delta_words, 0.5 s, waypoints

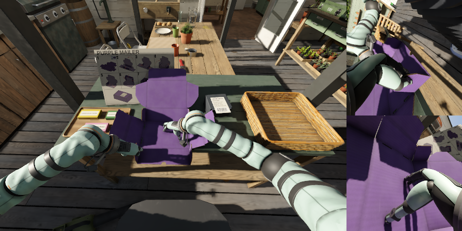R -5 566 339, -2 100 3, -80 -3 59, 81, tips 12 -11 103, 18 88 104, 3 89 105. L -156 519 221, 0 97 25, -100 0 -1, 0, tips 13 -32 104, 18 -41 105, 3 -42 105. Base. Head 0 45. Camera 579, 0 78 63, 100 0 0

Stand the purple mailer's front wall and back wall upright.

R right 1 down 14 tipnear 2 tipright 1t501501501i500501500m500506500 L up 12 away 23 tipnear 2 cw 1t505472485i498514493m502515490 B500500500 E501500
